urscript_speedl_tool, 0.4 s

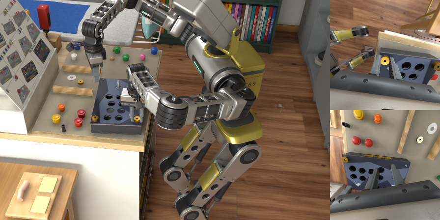R -233 1054 1429, 0 100 -1, -32 1 95, 34. L -63 1125 1267, 0 100 0, -99 0 11, 22. Base. Camera 2071, 2 65 76, 100 -4 0

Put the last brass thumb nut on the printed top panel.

speedl(in_tool([0.000, 0.000, 0.000, 0.00, 0.00, 0.00]), a=5) # right
rq_move(176) # right
speedl(in_tool([-0.001, 0.005, -0.005, 0.00, 0.00, 0.00]), a=5) # left
rq_move(227) # left
set_base([0.000, 0.000, 0.000])
